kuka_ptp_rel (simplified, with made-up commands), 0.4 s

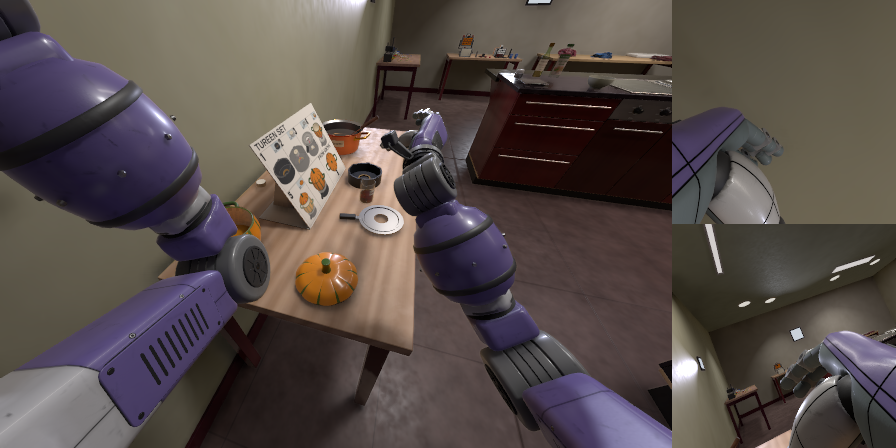R joints 66 13 -30 104 -28 -59 100, 689 -94 322, 87 38 -31, 48 -74 47, 79, tips 15 0 124, 21 93 126, 4 94 125, -12 94 122. L joints 86 -4 16 131 -67 -91 64, 431 444 483, 80 52 -29, 54 -84 -4, 96, tips 15 12 123, 21 -106 124, 4 -106 125, -13 -107 122. Torso joints 419. Base. Head 5 43. Camera 174 7 506, 73 7 -68, 9 -100 0

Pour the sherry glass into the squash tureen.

R: PTP_REL {A1 -3.22, A2 0.06, A3 -3.83, A4 -5.06, A5 0.96, A6 -7.21, A7 10.32}
R: GRIP(67.8)
R: SET_thumb({thumb_x 0.0, thumb_y 5.6, thumb_z 0.7})
R: SET_index({index_x 0.0, index_y -1.5, index_z 0.1})
R: SET_middle({middle_x 0.0, middle_y -2.5, middle_z 0.0})
L: PTP_REL {A1 8.84, A2 3.68, A3 -5.39, A4 -9.39, A5 11.66, A6 -10.00, A7 -8.36}
